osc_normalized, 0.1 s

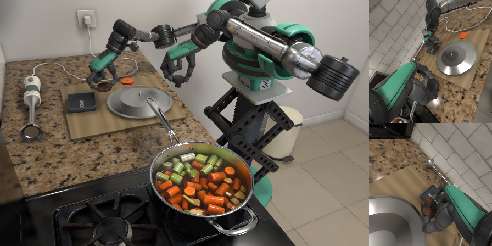R 639 -50 994, -1 1 -100, 98 21 -1, 32, tips 16 15 110, 16 79 109, 6 45 64, -10 43 57, -22 42 52. L 443 172 1112, 0 0 -100, -81 58 0, 32, tips 15 -23 124, 23 -69 125, 7 -70 125, -10 -43 56, -22 -42 51. Base. Camera 800 932 1521, -38 -73 -57, -91 42 7

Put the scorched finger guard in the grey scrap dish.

[0.130, -0.030, -0.031, -0.005, 0.000, 0.001, 0.64, 0.000, 0.000, 0.000, 0.000, 0.000, 0.000, 0.000, 0.000, 0.000, 0.000, 0.000, 0.000, 0.000, 0.000, 0.000, 0.000, 0.000, 0.000, 0.000, 0.000, 0.000, 0.65, 0.000, 0.000, 0.000, 0.000, 0.000, 0.000, 0.000, 0.000, 0.000, 0.000, 0.000, 0.000, 0.000, 0.000, 0.000, 0.000, 0.000, 0.000]
